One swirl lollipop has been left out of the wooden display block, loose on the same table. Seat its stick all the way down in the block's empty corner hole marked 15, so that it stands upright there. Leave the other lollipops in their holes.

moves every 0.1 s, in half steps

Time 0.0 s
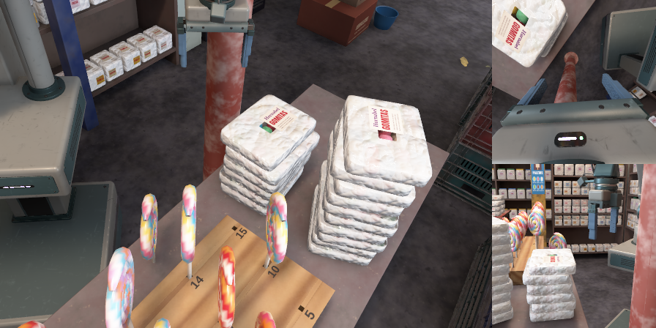C548 R496618418501600500401501487110e416530398

R500500500500500500460
R495500487497500501460
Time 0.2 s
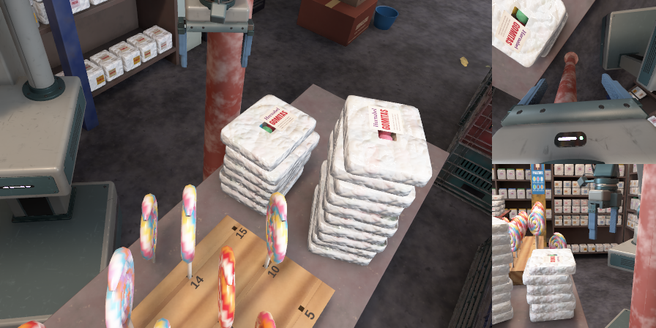C548 R496618418501600500401501487092e416530398

R486500464494502499460
R477502438487502498483
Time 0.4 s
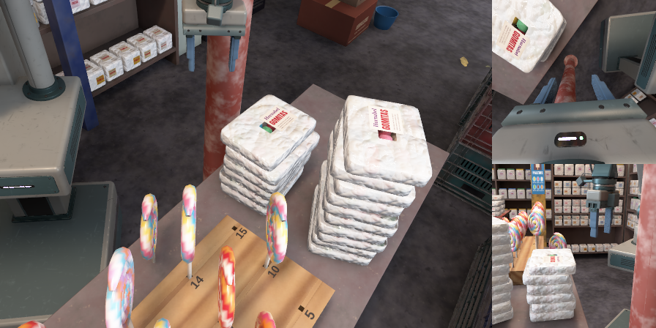C548 R494618413501600496401501488060e414529397

R469502414483502498500
R464502400480504499500
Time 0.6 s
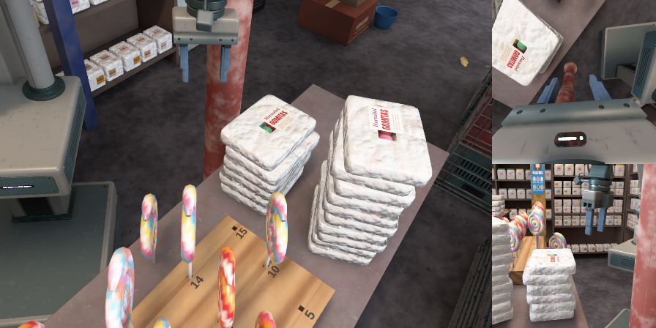C548 R491618403502599490401500489060e411527396

R461502394480504499500
R461502394480504499500
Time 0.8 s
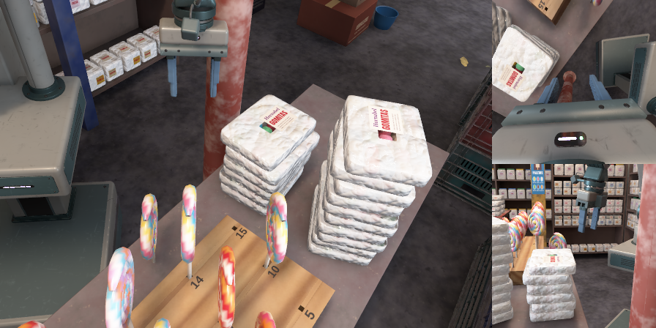C548 R487618392502598482400500490060e407525394

R462502395479504498500
R462502395479504498500
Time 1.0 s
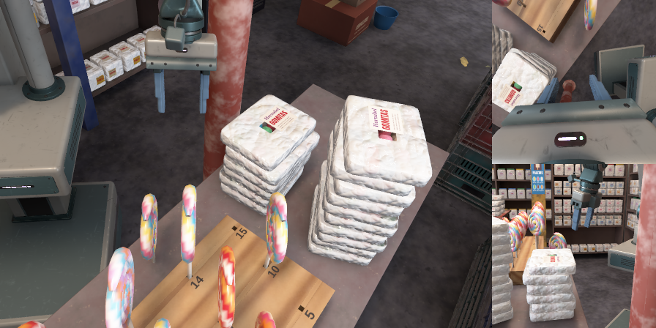C548 R483619380502597475400500492060e403524393

R461502394480504499500
R462502395480504499500
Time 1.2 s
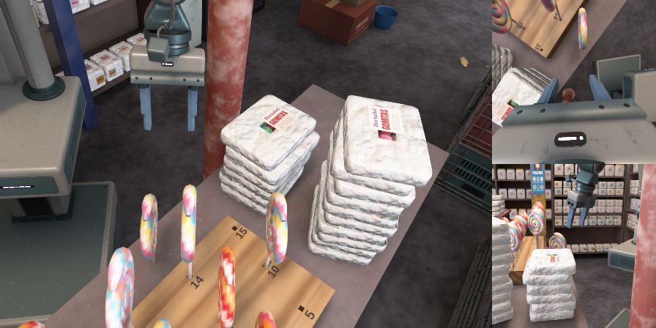C548 R480619372502595470400500493060e400523392

R464504396479504498500
R469516405480502499500
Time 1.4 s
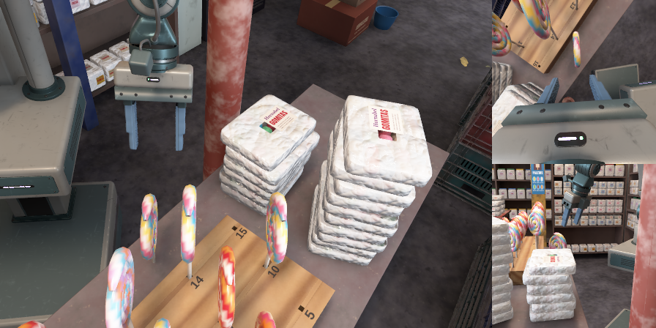C548 R475620358502592461400500495060e398522390

R477534420487502500500
R487544440492502498500
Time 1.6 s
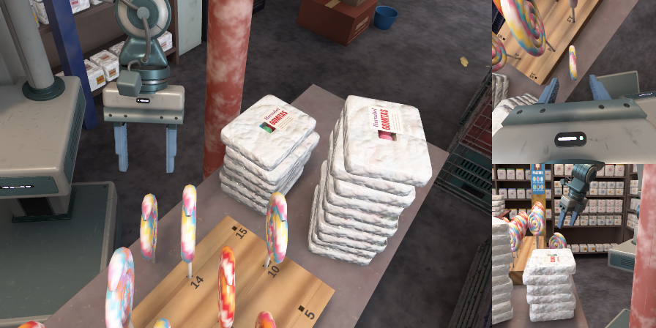C548 R473624350502590457400500495060e399522389

R494544462
R498530481
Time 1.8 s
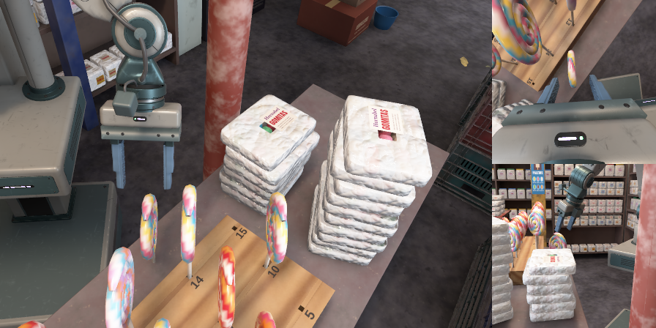C548 R472628346502590456400500496060e402523388

hold
hold
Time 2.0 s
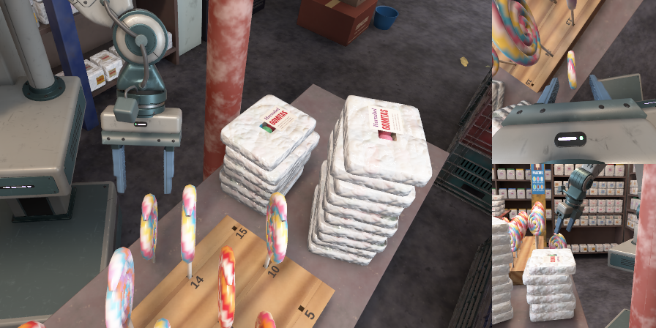C548 R473629346502590456400500496060e403524388

hold
hold
R500502500
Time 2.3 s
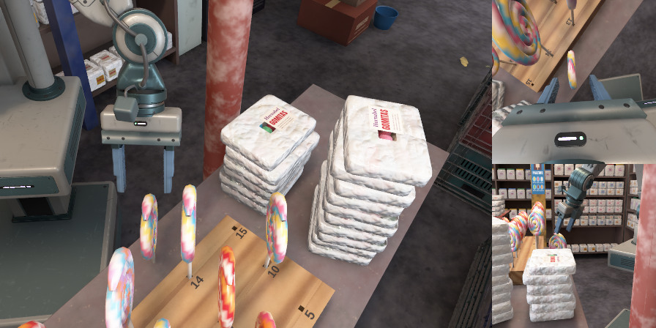C548 R473629346502590456400500496060e403524388

R501514494
R503530486
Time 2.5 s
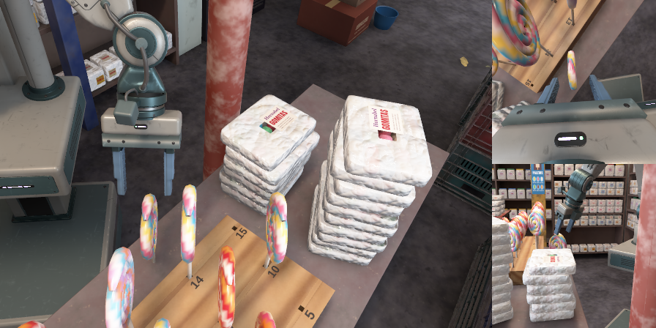C548 R473631345502590456400501495060e404524387

R503542479
R502546477
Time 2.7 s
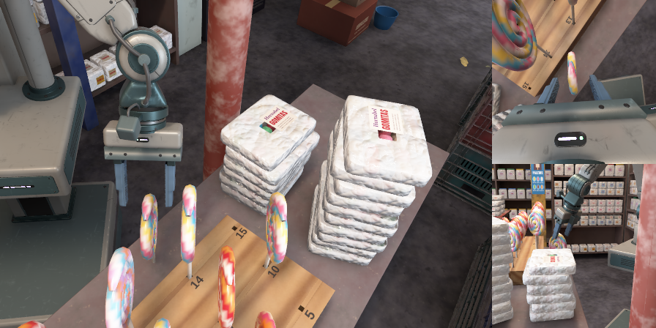C548 R473636343502590456400500495060e407526387

R503546475500502500500
R504546478
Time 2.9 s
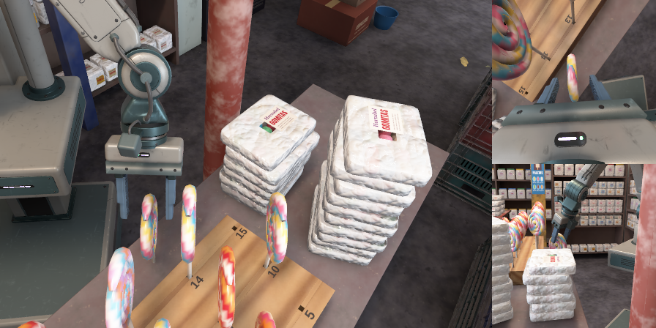C548 R474641340502590456400500496060e411527385

R503540479
R501532485
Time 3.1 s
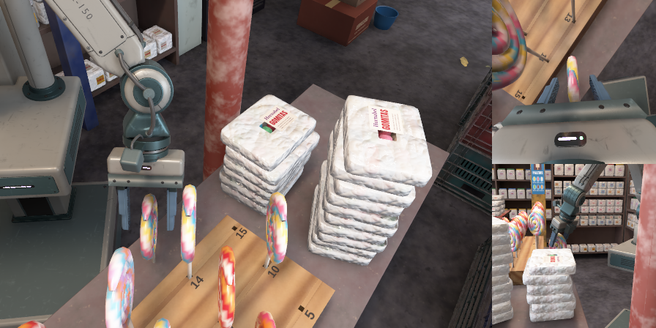C548 R474645338502590456400500496060e414529384

R500518491
hold
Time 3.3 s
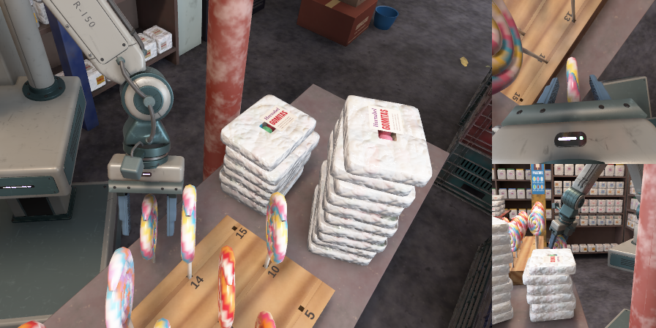C548 R474647337502590456400500496060e416531384

hold
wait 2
R500500500500500500460
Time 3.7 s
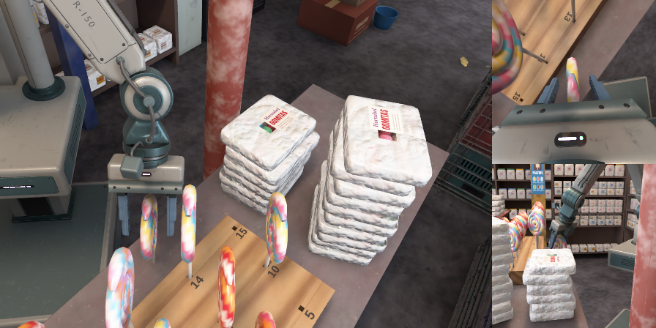C548 R474647337502590456400500496060e416531384

R500500500500500500460
R500500500500500500460
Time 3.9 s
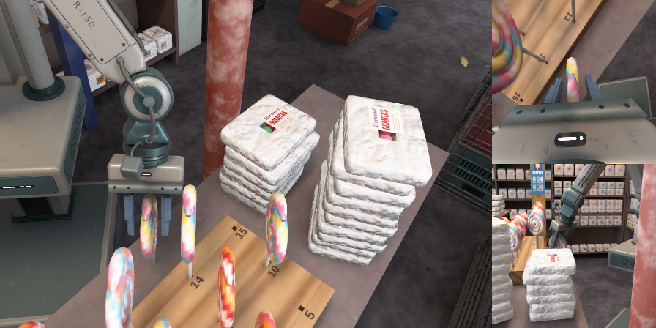C548 R474647337502590456400500496028e416531384

R500500500500500500472
hold
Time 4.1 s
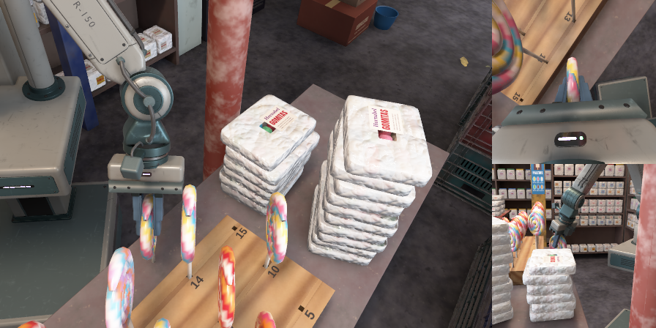C548 R474647337502590456400500496016e416531384

hold
R500488504
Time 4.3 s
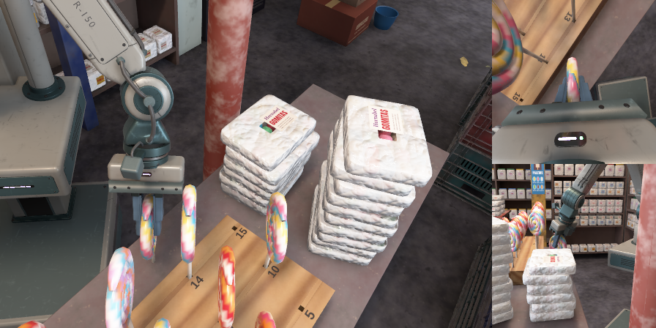C548 R474647337502590456400500496017e416531384

R502468514
R502450537497500501500
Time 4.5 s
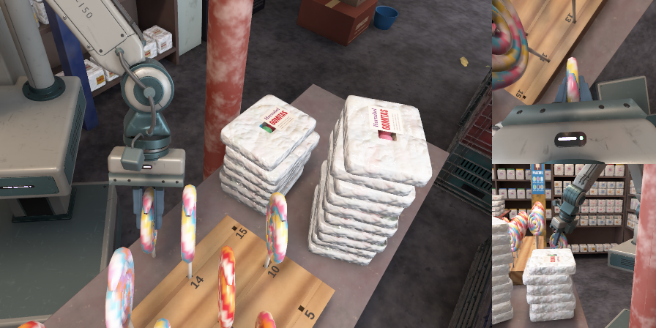C548 R474643340502590456400500496017e414529384

R504442564494500499500
R521442579492500498500
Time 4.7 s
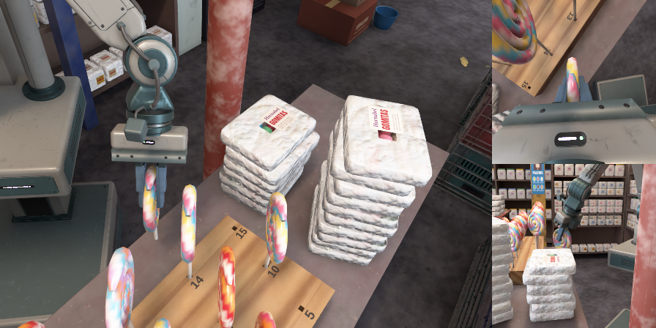C548 R475636347502589454400501496017e410527388

R541446580489500499500
R564456565491500500500
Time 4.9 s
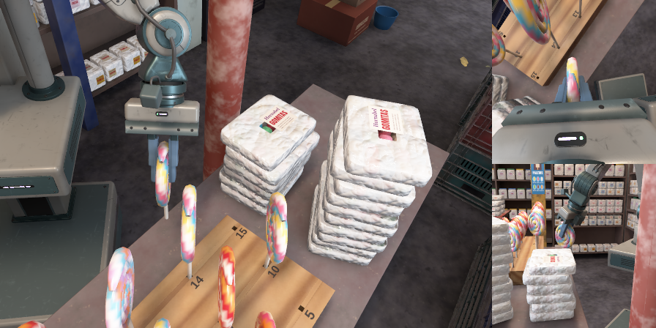C548 R481631356502587450400501496017e409526391

R585466546491500500500
R591480520494498499500
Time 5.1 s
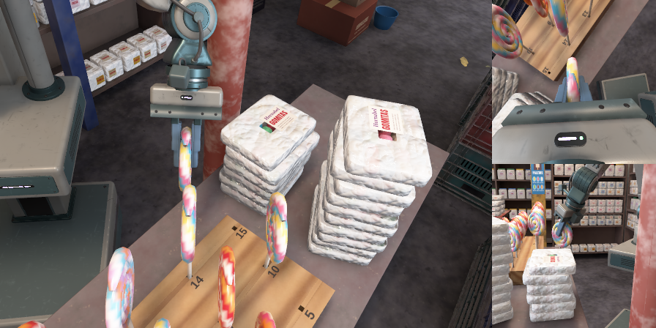C548 R490628360502585448400500496017e414529394

R584494497495498497500
R571502477496500498500
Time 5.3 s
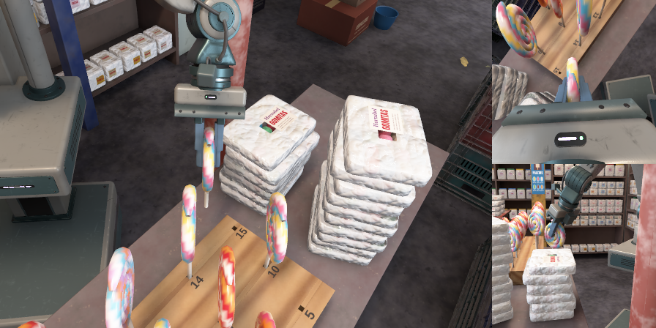C548 R499627359503584447400501496017e420532394

R565506467
R556506467
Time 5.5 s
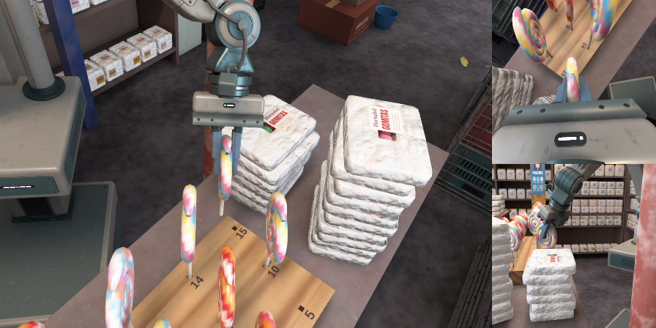C548 R506628355503584446400501496017e426536393

R545506471498498499500
R532504480
